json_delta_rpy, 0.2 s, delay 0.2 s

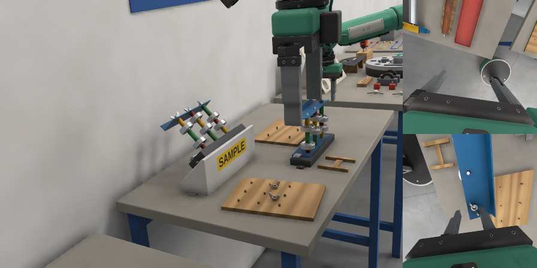R 552 -432 184, 0 0 -100, 99 -12 0, 44. L 393 580 453, 0 0 -100, 0 -100 0, 110. Base. Camera 264 1134 611, 43 -84 -32, -90 -43 -10

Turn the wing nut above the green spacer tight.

{"right": {"position": {"x": -10.8, "y": 10.6, "z": 0.4}}}
